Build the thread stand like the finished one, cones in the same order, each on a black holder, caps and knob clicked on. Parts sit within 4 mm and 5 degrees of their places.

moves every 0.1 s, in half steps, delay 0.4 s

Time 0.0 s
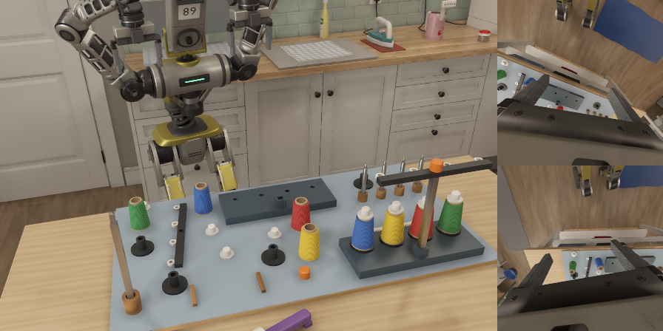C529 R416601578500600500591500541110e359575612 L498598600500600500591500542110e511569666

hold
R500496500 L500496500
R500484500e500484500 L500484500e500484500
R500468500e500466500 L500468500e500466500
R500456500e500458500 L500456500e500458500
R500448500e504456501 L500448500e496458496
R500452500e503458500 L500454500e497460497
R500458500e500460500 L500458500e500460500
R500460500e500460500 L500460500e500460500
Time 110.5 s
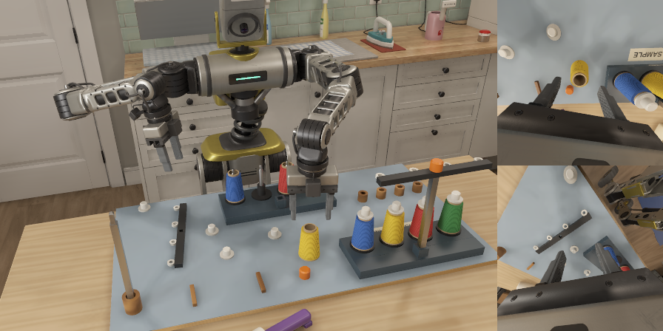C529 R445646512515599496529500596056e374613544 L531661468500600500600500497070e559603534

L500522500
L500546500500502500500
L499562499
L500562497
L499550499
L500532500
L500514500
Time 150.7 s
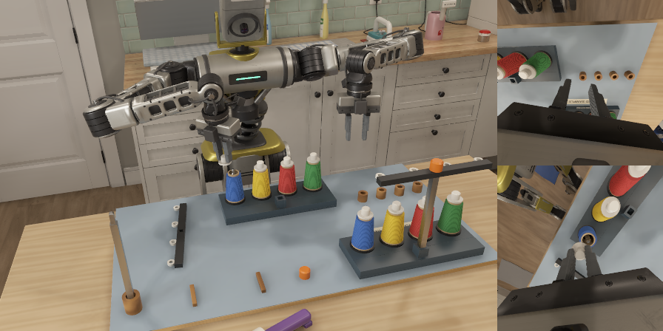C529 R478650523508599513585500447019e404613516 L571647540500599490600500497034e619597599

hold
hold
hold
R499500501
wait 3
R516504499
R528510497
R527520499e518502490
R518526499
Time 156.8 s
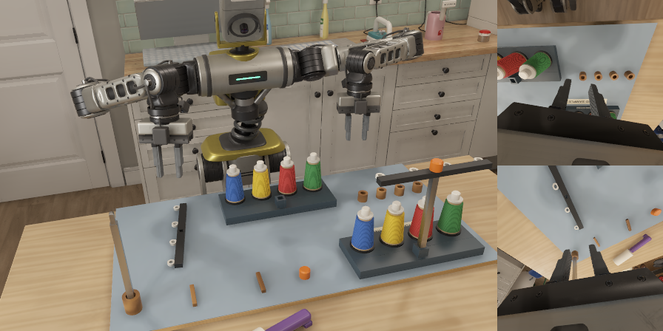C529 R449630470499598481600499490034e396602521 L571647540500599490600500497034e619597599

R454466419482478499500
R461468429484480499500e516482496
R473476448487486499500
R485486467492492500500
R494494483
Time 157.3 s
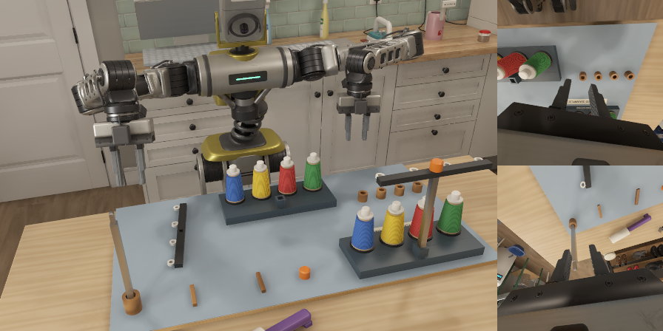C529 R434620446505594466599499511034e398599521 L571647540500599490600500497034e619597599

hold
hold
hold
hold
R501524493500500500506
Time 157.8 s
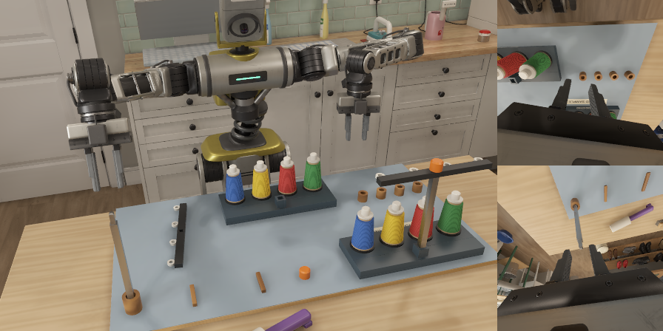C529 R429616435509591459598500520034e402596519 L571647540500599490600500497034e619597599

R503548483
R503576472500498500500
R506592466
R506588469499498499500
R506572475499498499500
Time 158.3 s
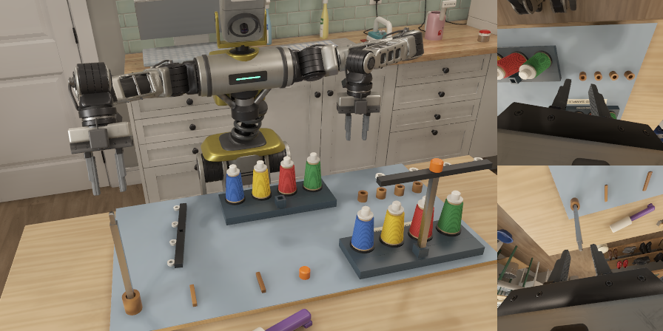C529 R429619434509591459598500520040e402597519 L571647540500599490600500497034e619597599

R503552483
R503532489
R503514494
hold
hold
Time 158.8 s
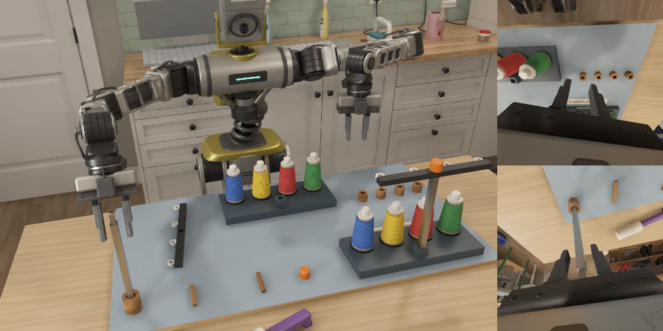C529 R430641427510591459598499522040e404607516 L571647540500599490600500497034e619597599

hold
R499500499500500500460
hold
hold
hold
R501488501
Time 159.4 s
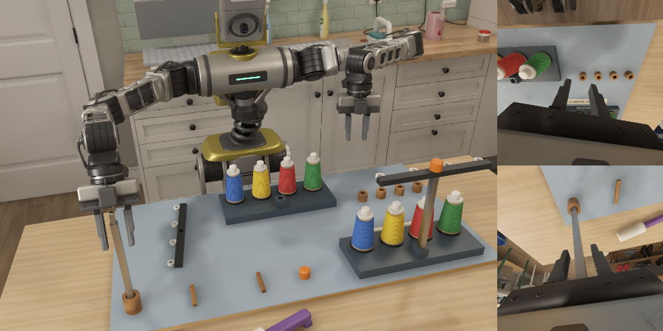C529 R431644425510591459598499522040e405609516 L571647540500599490600500497034e619597599

R501468501
R500440500
R500412500e523450494
R504406504
R511418511
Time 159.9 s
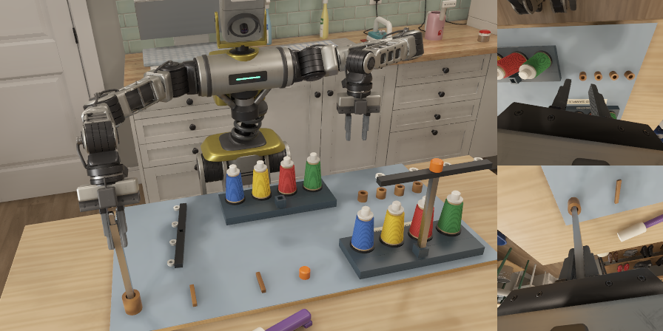C529 R431643425510591459598500522014e405608516 L571647540500599490600500497034e619597599

R525446526
R547474547
R563496564
R573506571
R576508574e477504511
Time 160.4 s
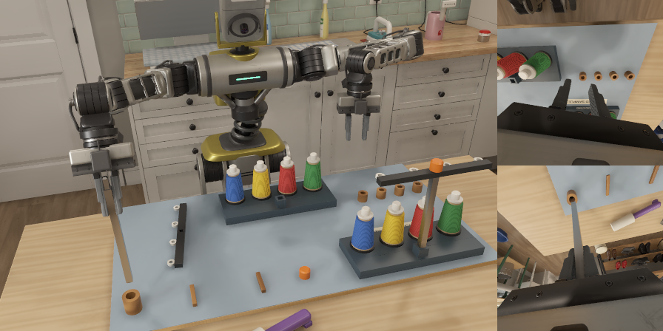C529 R432622426510591459597499522014e410598515 L571647540500599490600500497034e619597599

R576510574
R575510575
R575510575
R576510574
R576510574
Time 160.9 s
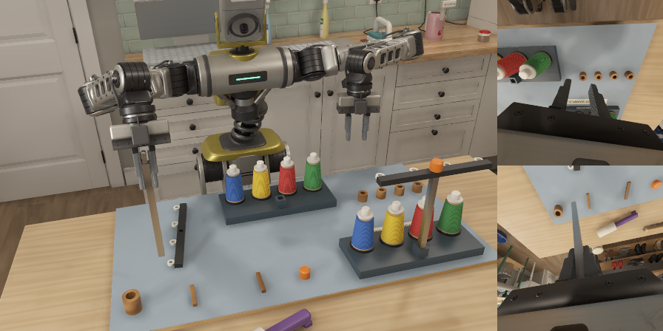C529 R449620443509590458598500522014e403599518 L571647540500599490600500497034e619597599

R575508572e525490489
R575508572e530488487
R573508574e538488485
R573508574e545490483
R575508572e554488483
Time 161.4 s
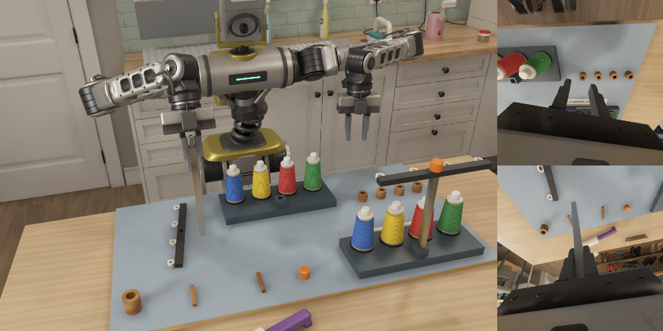C529 R469622464510591459598500522014e404599517 L571647540500599490600500497034e619597599

R575508572
R575508572
R575508572
R571506571e571470497
R565506565e564460504
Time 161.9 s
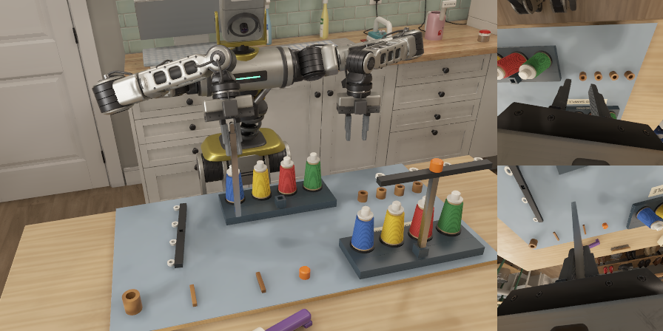C529 R490625484510591459598500522014e416596513 L571647540500599490600500497034e619597599

R552506552e554472506
R534504534
R518502516
R506500506
R501500501
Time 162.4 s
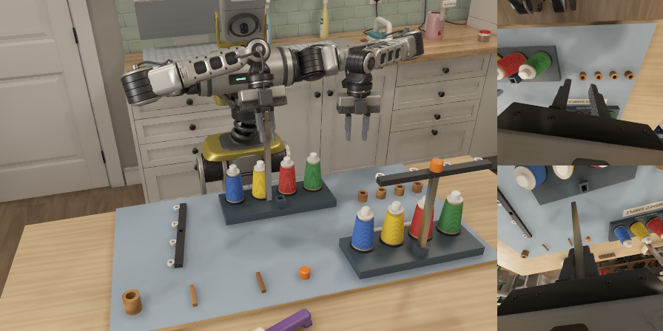C529 R509627504509590459598500522014e435590511 L571647540500599490600500497034e619597599

hold
hold
hold
hold
hold
R506504508
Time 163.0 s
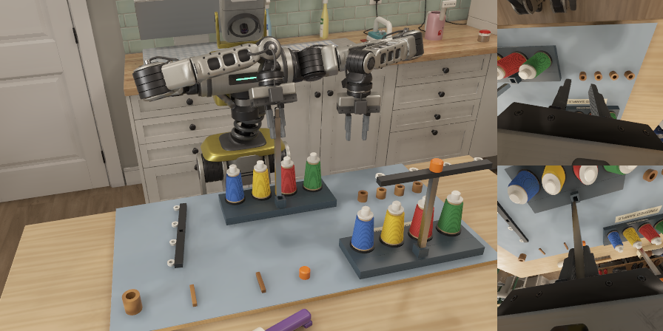C529 R514628509510591459598499522014e440588512 L571647540500599490600500497034e619597599

R511512517
R510520513
R504526504
R500530500
R499530501
R499532501
R500532500
R500528500
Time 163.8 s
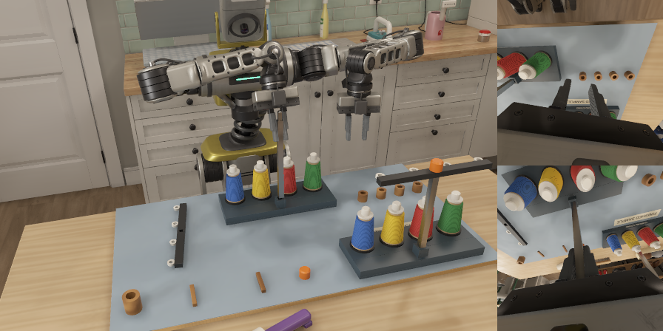C529 R516632511510591459598500522014e443590511 L571647540500599490600500497034e619597599

R500520500
R500510500
hold
hold
R501502501500500500520
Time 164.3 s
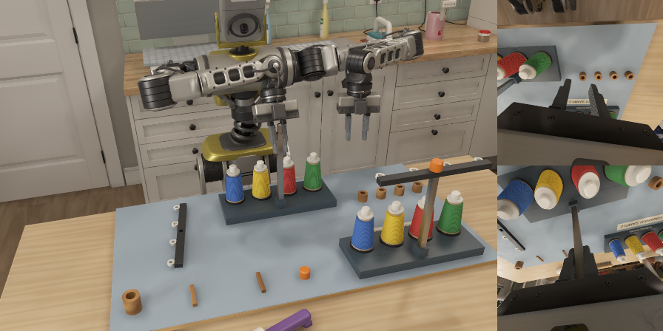C529 R516640511510591459598500522014e442594510 L571647540500599490600500497034e619597599

hold
R500500500
hold
hold
R500500500
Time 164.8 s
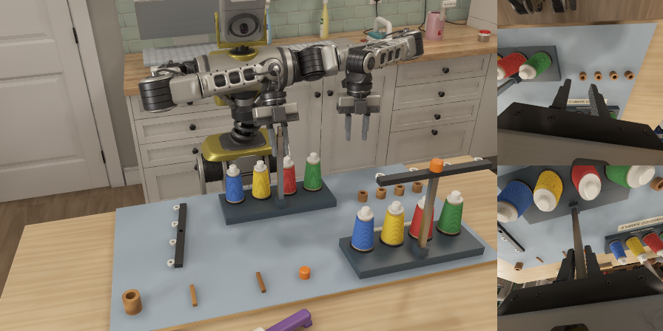C529 R516642511510591459598500522033e443595510 L571647540500599490600500497034e619597599

hold
hold
R499482507 L490506482499500501512
R496458516 L479514459496500501500
R494434523 L468522433493500499500
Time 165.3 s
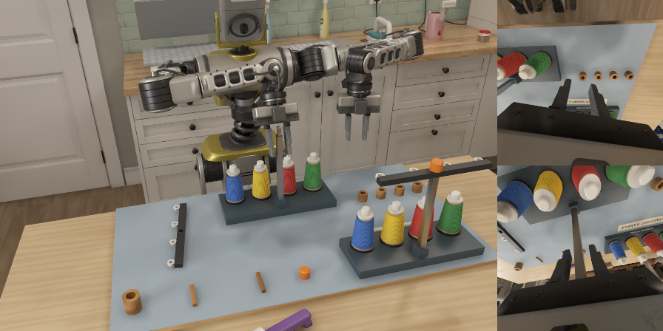C529 R516642511510591459598500522034e443595510 L571647540500599490600500497034e619597599

R493418530e500436520 L456528416492500500500
R490418530e493424527 L452530409490500501500
R484432524e487446521 L454530408489500500500
R467462507501500501500e467472513 L454530408489500500500
R448494487504500501500e439482510 L452530407487500501500
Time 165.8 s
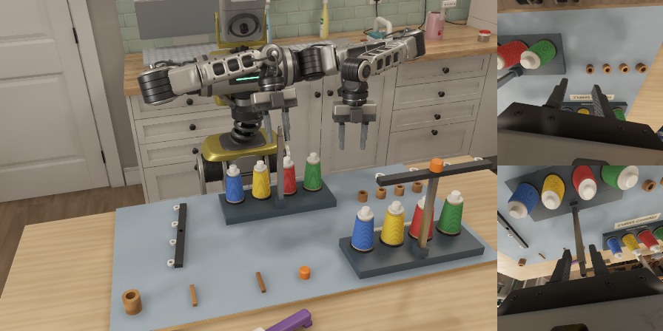C529 R515631515510591459598499522034e443591511 L566650529500599486600500497046e617595591

R429520474504500501500e418504503 L452530407487500501500
R418534469504500501500e408528498 L452528407489500500500
R414540464506500500500 L452528407489500500500
R412540463507500501500 L452530407487500501500
R414540464506500503500 L452530407487500501500
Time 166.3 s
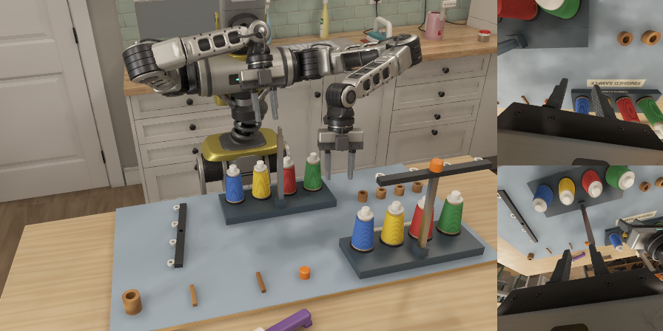C529 R506620517509591460598500522034e435578516 L553659504499597477600500497046e606593567

R414538464504500501500 L455528407489500500500e431522445
R412538466504500501500 L455528407489500500500
R412540466506500503500 L454528408487500501500
R414540464506500503500 L456526414490500501500
R417538464504500501500 L463524424492500500500
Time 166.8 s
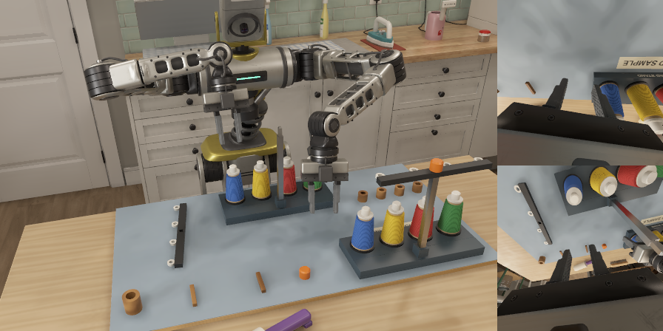C529 R482631507509593465597499523034e409589518 L540667478499595468600500497046e590598548

R421534469504500501500 L473516445492500500500
R431530473504502501500 L485508465
R452522480 L496504482
R472514486501500501500
R486506494
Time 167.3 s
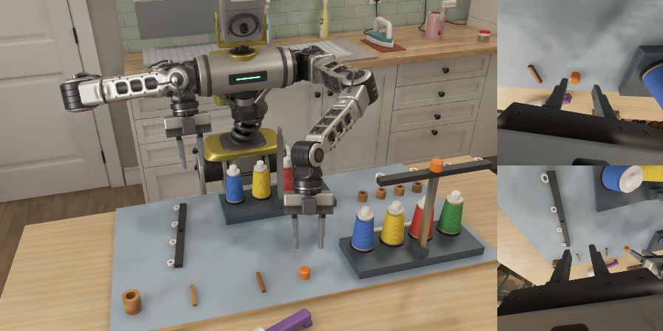C529 R458642497508595470597499523034e387601529 L528675456499592460600500496046e570607536

hold
hold
hold
hold
hold
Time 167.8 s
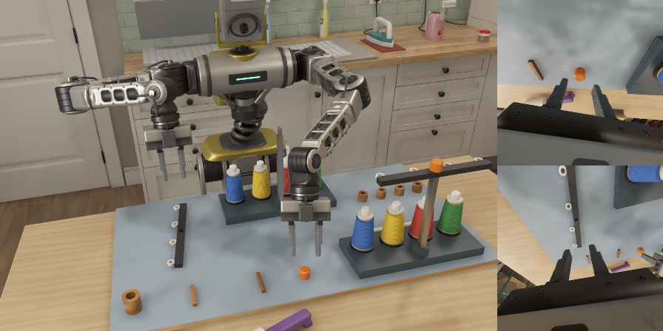C529 R448646493507596472597500522034e379605537 L527676452499591458600500496046e565610535

L497514494
L497530489
L497540486499500501500
L499538484
L499530487499500499500
L497522492
hold
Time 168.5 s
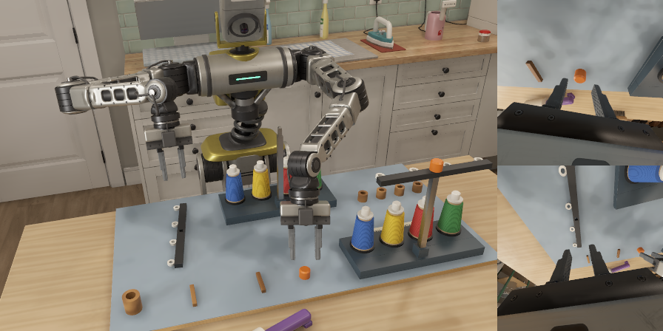C529 R448646493507596471597500522034e379605537 L526679451499591458600500496046e563612534

L500504500
hold
hold
L500500500500500500460
L501498499500500500460
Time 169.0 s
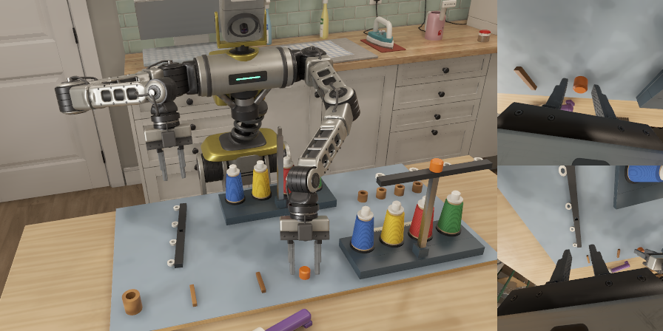C529 R448646493507596471597500522034e379605537 L526686448499591458600500497046e558618534

L501498499500500500460
L500500500500500500490
L499500501500500500490
L500500500500500500490
hold
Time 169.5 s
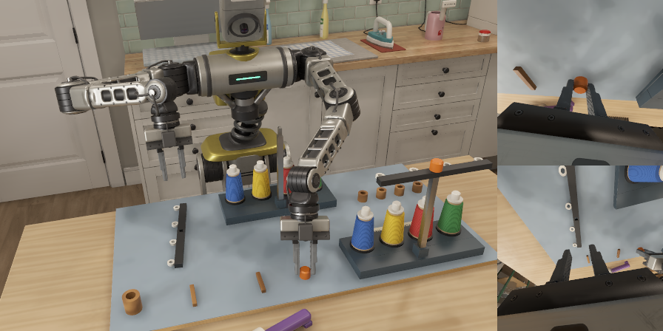C529 R448646493507596471597500522034e379605537 L526686448499591458600500497025e558618534

hold
hold
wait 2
R500516497507502501506 L501480510
R500536494514504503500 L507460521
R500558494524508504500 L527448538503500500500
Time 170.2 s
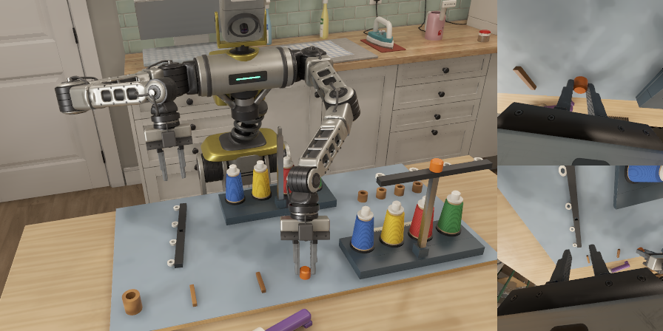C529 R448646493507596471597500522034e379605537 L526686448499591458600500497025e558618534

R500574494530510504500 L547444555
R500580494531510506500 L562446565506500500500
R500580494531510506500e528518469 L568454571507500501500
R499574493530510504500e530518470 L568458571507500501500
R500564494525508503500e528522475 L569460569507500499500
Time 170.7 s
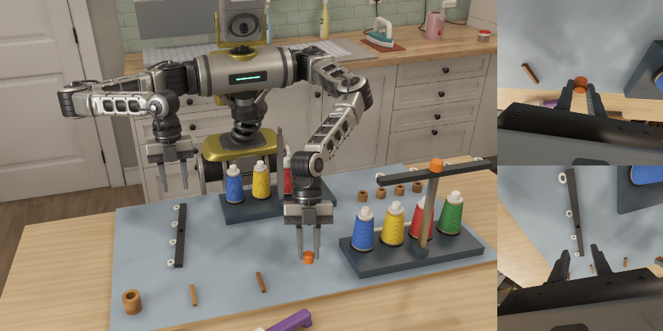C529 R448655492503599485598500518040e382607534 L530677454499591458600500497025e566611535

R500544497518506501500e521516482 L571460571507500499500
R499526499511504500500 L571458571506500500500
R499512499506502500500 L571460571506500500500e562472571
L571460568507500499500e555476572
L571460568508500500500
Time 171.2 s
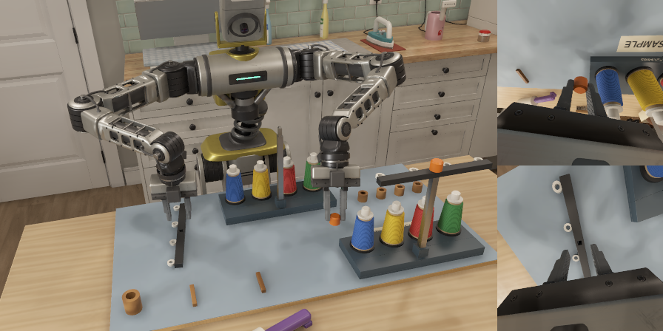C529 R448675490499599512600500509040e390613526 L548664473499593462600500497025e590599548

L569460569508500500500
L565462565
L558466558504500499500
L542476543506500500500
L527486524
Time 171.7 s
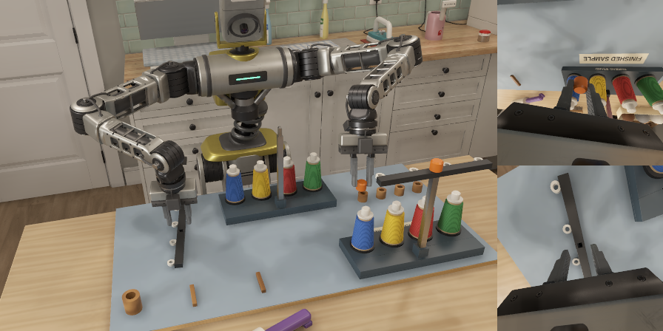C529 R448678490499599516600500508040e391614524 L567653493499595467600500497025e607594568

L513494510
hold
hold
hold
hold
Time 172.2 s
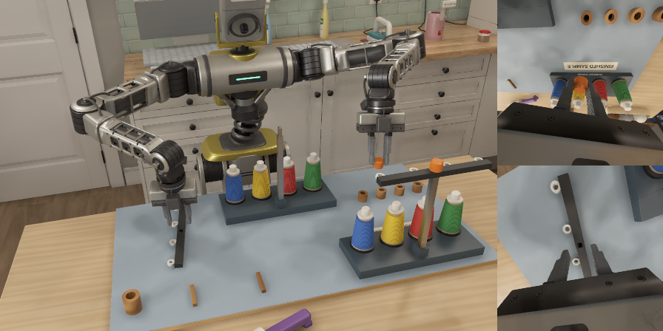C529 R448678490499599516600500508040e391614524 L579646505499596470600500497025e615594583

R500514503
R501528504
R500536506
R499536507
R499530504
R499520501
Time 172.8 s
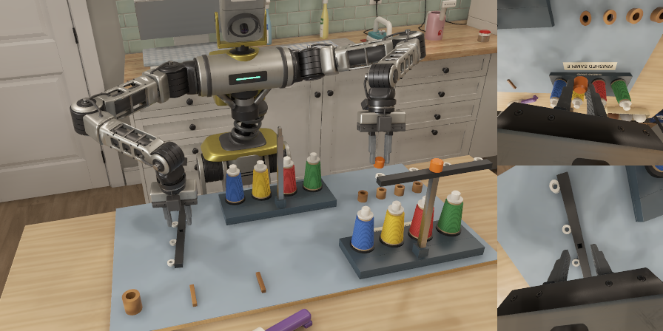C529 R448680491499599516600500508040e391615524 L579646505499596470600500497025e615594584

hold
hold
R500500500
hold
R500500500500500500460
